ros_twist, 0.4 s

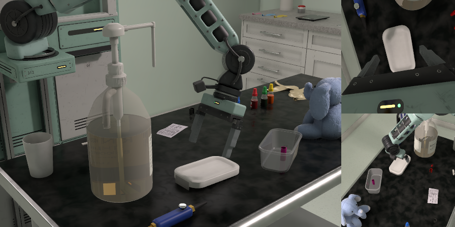R 720 107 985, 0 -41 -91, -100 0 0, 110. Camera 1455 -609 1458, -73 59 -35, 63 78 -1

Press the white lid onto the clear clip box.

twist: {linear: {x: 0.000, y: -0.014, z: -0.122}, angular: {x: 0.00, y: 0.00, z: 0.00}}
gripper: {position: 0.110}
